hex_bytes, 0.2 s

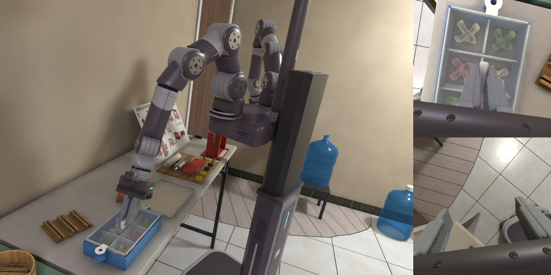R 365 344 1503, 39 89 23, 51 0 -86, 94. L -168 503 647, -14 91 -39, -95 -1 32, 11. Base. Camera 575, 4 32 95, 99 -13 0

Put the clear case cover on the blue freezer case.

8008008008008008000007E4800830800800800FDD800800800
